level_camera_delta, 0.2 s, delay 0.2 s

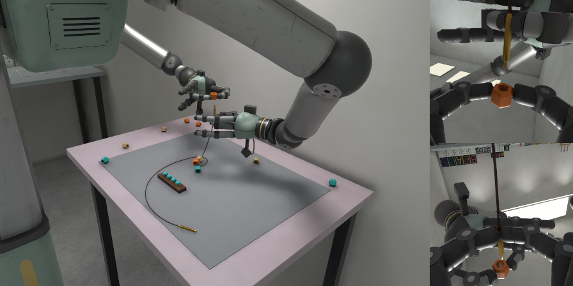R 2 331 869, -86 1 50, -50 -1 -86, 0, tips 0 -11 129, 23 78 145, 0 6 131, -23 78 145. L 4 268 866, 38 0 -93, 93 0 38, 16, tips 0 20 129, 23 -100 132, 0 -14 131, -23 -97 134. Base. Camera 487, 1 43 90, 100 -2 0

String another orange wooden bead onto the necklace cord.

R500500500t500505497i500500500m500493495r500500500 L504501490500500500496t500498499i500501501m500503499r500498498
